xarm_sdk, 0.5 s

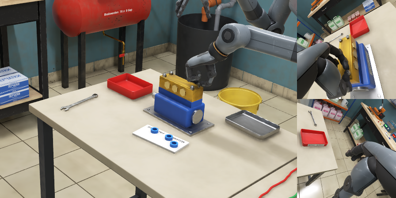R 480 -174 263, 0 0 -100, 100 0 0, 96, tips 17 -13 122, 29 106 123, 6 107 125, -18 107 121. L 478 258 146, -1 -1 -100, -91 41 1, 1, tips 16 -33 107, 25 -58 109, 6 -44 68, -13 -40 60. Base. Camera 634 1745 787, 0 -90 -43, -100 -3 5
right.set_servo_cartesian([479.7, -174.4, 263.1, -179.9, 0.0, 90.0])
right.set_gripper_position(850)
right.move_thumb(16.9, -12.7, 121.9)
right.move_index(29.1, 106.0, 123.5)
right.move_middle(5.6, 107.0, 124.6)
right.move_ring(-18.0, 106.8, 121.1)
left.set_servo_cartesian([477.7, 257.7, 145.7, 179.4, -0.7, -114.2])
left.set_gripper_position(11)
left.move_thumb(16.3, -33.2, 107.1)
left.move_index(24.9, -58.1, 108.9)
left.move_middle(5.6, -43.8, 67.7)
left.move_ring(-13.3, -40.4, 59.9)
base.move(0.0, 0.0, 0.0)

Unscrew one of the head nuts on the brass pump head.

right.set_servo_cartesian([479.9, -174.5, 262.9, -180.0, 0.0, 90.0])
left.set_servo_cartesian([475.4, 258.8, 145.9, 179.7, -0.4, -71.2])
left.set_gripper_position(36)
left.move_thumb(16.5, -30.6, 107.1)
left.move_index(24.9, -60.2, 109.0)
left.move_middle(5.6, -43.8, 68.4)
left.move_ring(-13.2, -40.4, 59.7)
base.move(-0.1, 0.0, 0.0)
